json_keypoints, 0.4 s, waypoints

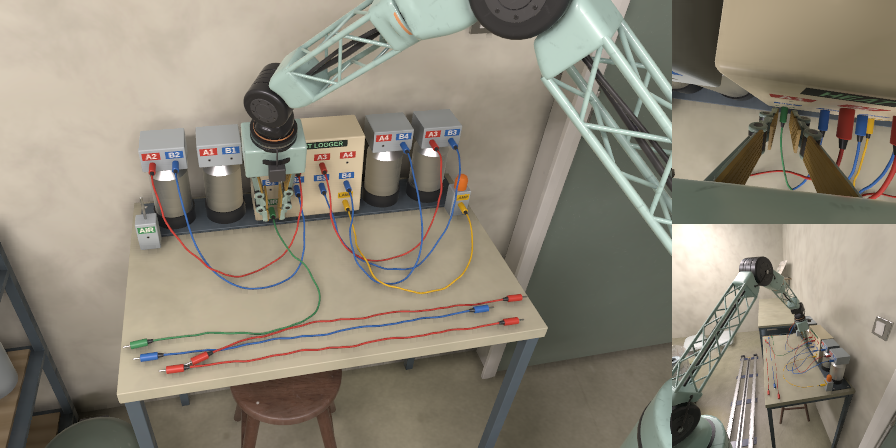R 657 -706 60, 0 -27 -96, -100 1 0, 23. Base. Camera 772 299 847, -20 -75 -63, -97 22 4
{"arm": {"points": [657.0, -672.8, 175.5, 678.5, -706.0, 60.1, 635.0, -705.5, 60.1]}, "base": [0.0, 0.0, 0.000]}

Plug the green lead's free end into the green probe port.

{"arm": {"points": [670.6, -642.1, 223.0, 695.8, -672.1, 107.5, 652.6, -677.8, 107.8]}}
